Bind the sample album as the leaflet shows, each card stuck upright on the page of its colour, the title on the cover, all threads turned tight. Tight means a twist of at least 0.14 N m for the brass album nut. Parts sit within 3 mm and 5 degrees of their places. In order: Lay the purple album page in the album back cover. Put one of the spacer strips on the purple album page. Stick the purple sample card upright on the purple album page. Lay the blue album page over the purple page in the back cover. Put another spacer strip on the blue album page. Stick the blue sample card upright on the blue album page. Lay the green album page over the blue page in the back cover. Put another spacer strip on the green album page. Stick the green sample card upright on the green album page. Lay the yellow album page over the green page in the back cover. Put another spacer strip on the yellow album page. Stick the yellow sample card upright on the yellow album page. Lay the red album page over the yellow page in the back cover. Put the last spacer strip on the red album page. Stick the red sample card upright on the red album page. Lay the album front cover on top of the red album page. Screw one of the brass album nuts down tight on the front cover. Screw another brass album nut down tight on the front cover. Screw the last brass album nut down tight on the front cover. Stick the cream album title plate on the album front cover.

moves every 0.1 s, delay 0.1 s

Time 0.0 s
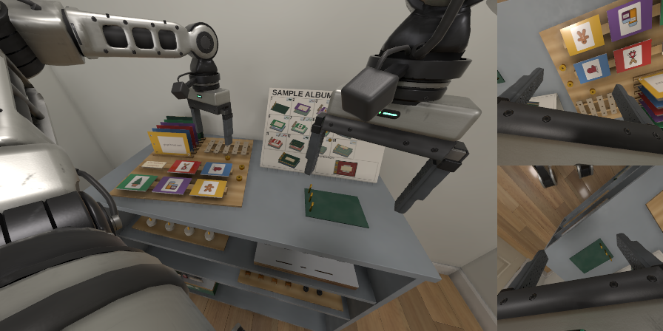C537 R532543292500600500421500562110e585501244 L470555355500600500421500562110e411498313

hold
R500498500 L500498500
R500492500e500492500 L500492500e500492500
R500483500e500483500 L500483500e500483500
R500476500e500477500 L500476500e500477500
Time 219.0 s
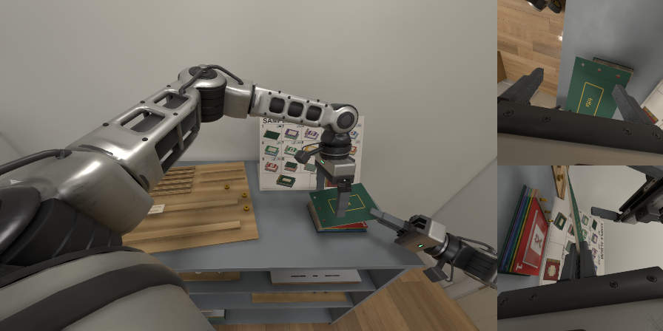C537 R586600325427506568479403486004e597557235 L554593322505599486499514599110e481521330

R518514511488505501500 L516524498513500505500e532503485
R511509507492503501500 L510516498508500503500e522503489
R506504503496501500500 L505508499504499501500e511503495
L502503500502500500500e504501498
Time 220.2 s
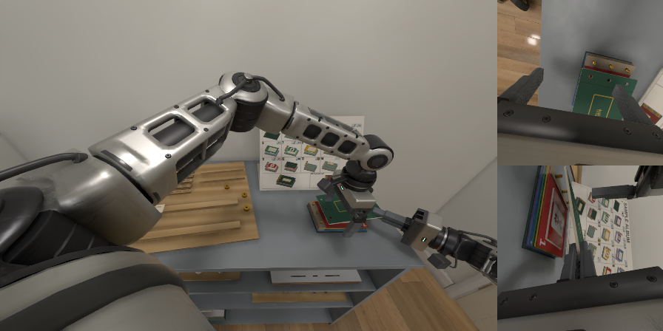C537 R590605328430514570480402500004e592561239 L559601321500600500498500600110e491522325

R488505501500500501500
R491504501500501501500
R496505500
R499505500
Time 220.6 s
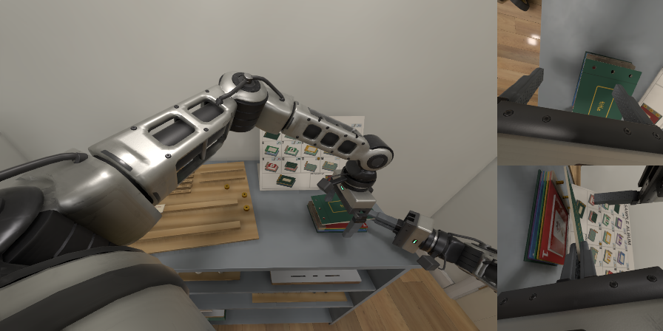C537 R586607329430513571481402499004e593561238 L559601321500600500498500600110e491522325

R499505500
R499506501
R500507500
R500507500
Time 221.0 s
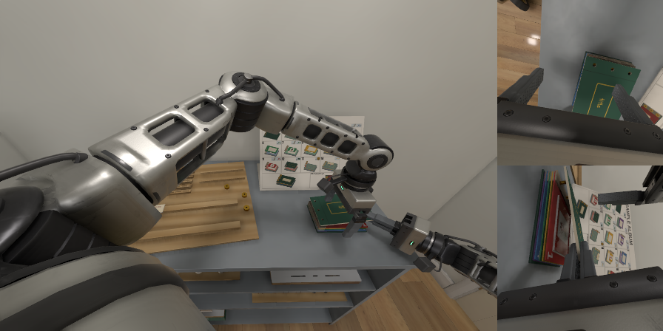C537 R586609329430512571482402499004e589565240 L559601321500600500498500600110e491522325

R501506500e477516510
R500503500e478516510
Re489509505
hold
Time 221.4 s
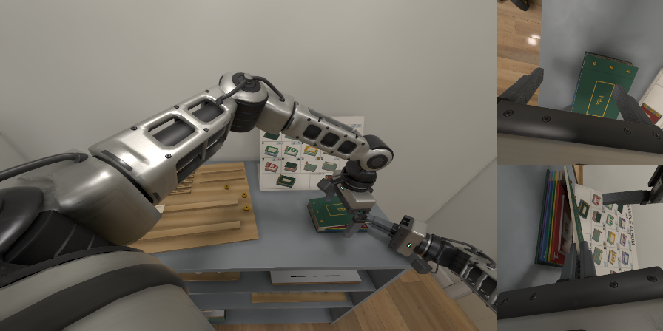C537 R586612329430513571481402499004e582570243 L559601321500600500498500600110e491522325

hold
hold
R500500500500500500527 L494498503500500500460
L487497507500499500460
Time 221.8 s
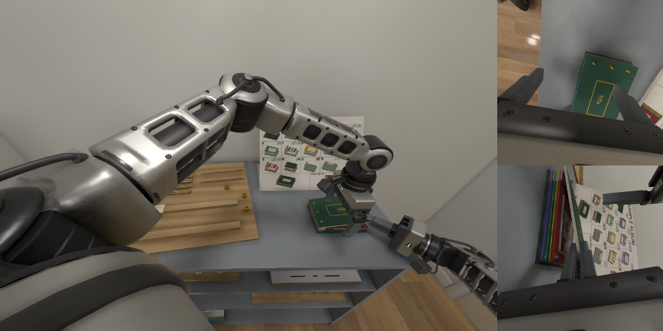C537 R586612329430513571481402499005e582570243 L559602321500600500498500600105e490522326

L476494514500499500460
L466491520500499500466
L457490526500498500500e458488515
R500500499 L451492529e453489513
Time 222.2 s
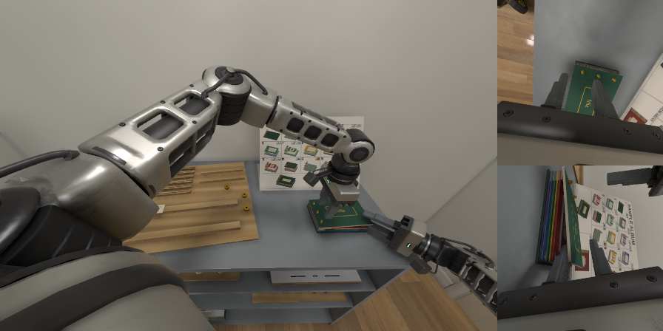C537 R586612329430513571481402499031e582570243 L544598330500600500496500600036e477518331

R502500498e507495497 L449495530500498501500e451494511
R503501496e517488494 L448499531500498501500e451498508
R507499491e524485491 L449502531500498500500e452501504
R509500487e522488487 L448504530500498500500e453503502
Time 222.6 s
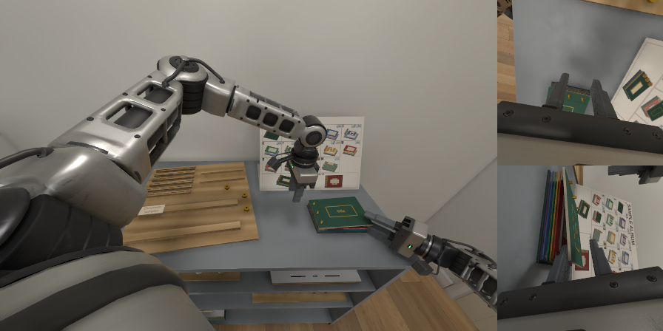C537 R587612327430513570482402499031e587566241 L523597343500600500493500600036e455517335

R511499485e521490485 L448505530500498500500
R511499483e519492484 L449505531500498501500e454514497
R510497482e522489480 L449507531499498501500
R508494481e523487477 L448510531500498501500
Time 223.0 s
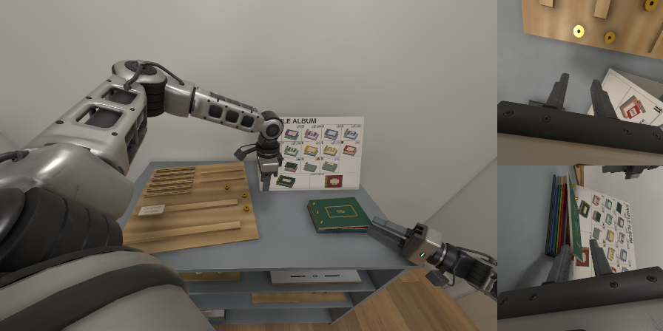C537 R591612321430513571481402499031e596562233 L503599354500600500490500600036e436521334

R506492484 L449513530500498500500
R504494488 L452516529500498500500
L457517526500498500500
R501500498 L464515522e483513494
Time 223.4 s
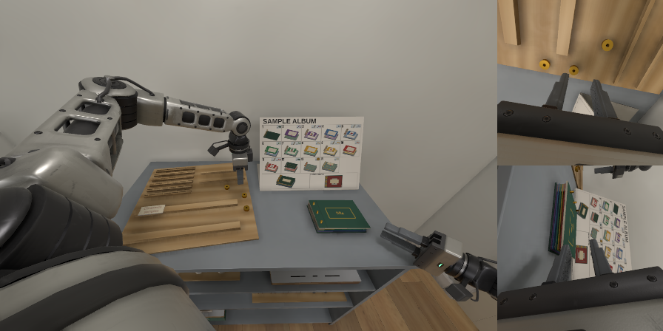C537 R593609315430513571481402499031e602558227 L480606368500600499487501599036e424526331

R500500500 L474511515501499501500
L484507509
L493503504500499500500
hold
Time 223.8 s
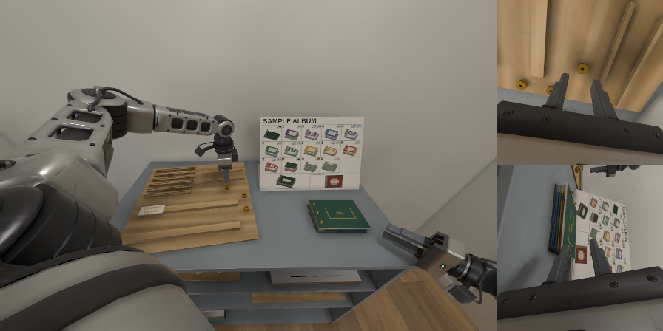C537 R593609315430513571481402499031e602558227 L472609373500600500486500599036e420529329

hold
hold
hold
Re504501497 L501502500e500505500
L501506500
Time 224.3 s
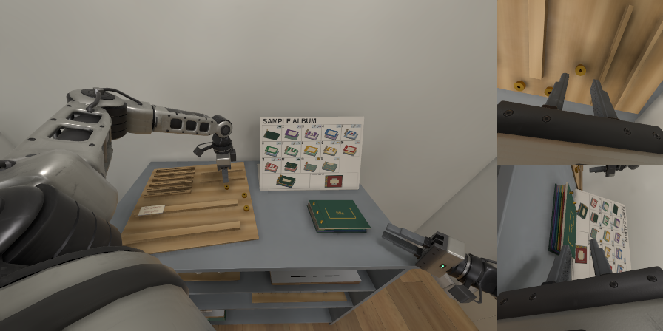C537 R593609315430513571481402499031e602558227 L472609373500600500486500599036e420530329

L500513500
L501517501
L500522501500501500500
L500521501
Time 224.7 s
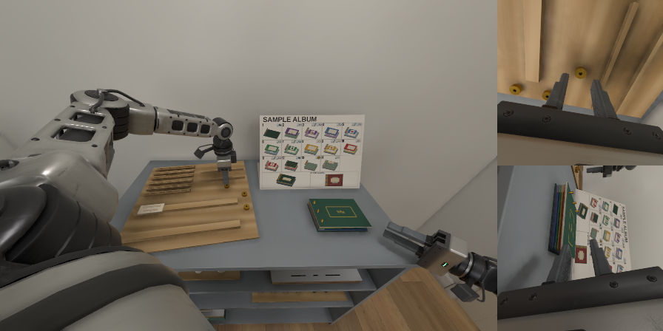C537 R593607315430513571481402499031e603556226 L473615373500600500486500599036e422531330

L500518500
L501513500
L500509500
L500505500
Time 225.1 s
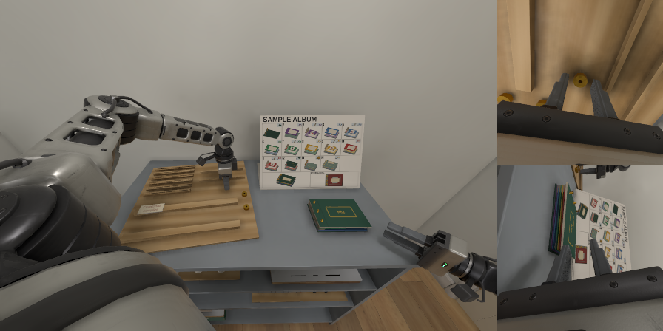C537 R593607315430513571481402499031e603557226 L473621373500600500487500599036e424533331

L500502500
hold
L500500500500500500481
hold
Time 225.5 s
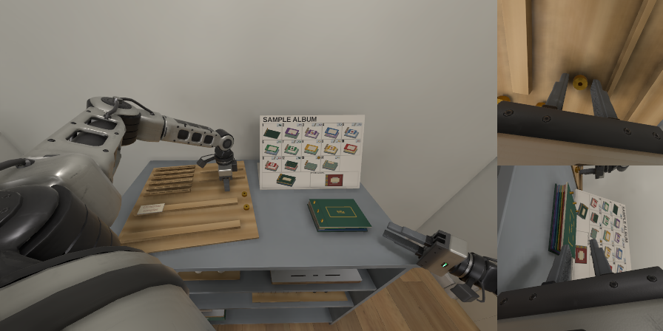C537 R593607315430513571481402499031e603557226 L473622373500600500487500599036e424533331

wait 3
L500500500500500500494
hold
hold
L500493500
L501485500
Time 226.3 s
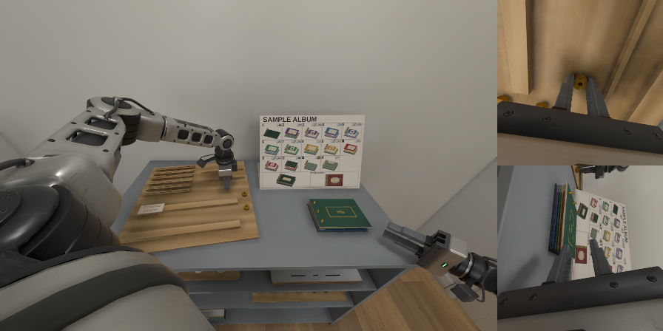C537 R593607315430513571481402499031e603557226 L473621373500600500487500599021e424533331

L506476498501496500500
R499500500500500500470 L513471493500492500500
R495500502499500500500 L528471486500484500500e507485502
R490501505498500499500 L540475480500476500500
